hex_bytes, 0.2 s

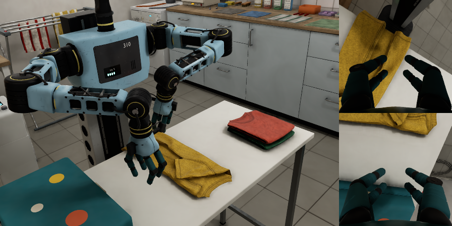R -102 567 717, 0 100 0, 77 0 -64, 40, tips 19 -28 131, 19 28 131, -19 28 131, -19 -28 131. L -70 604 1055, -16 95 25, 33 -19 93, 35, tips 19 26 131, 19 -25 130, -19 -25 130, -19 25 130. Base. Camera 688, -3 47 88, 100 6 0

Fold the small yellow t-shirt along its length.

800800800800800800A4180080080080080080080080080080080080070E7D076D8597FA664A6180086A82A8007438368007438368008BC836800800800
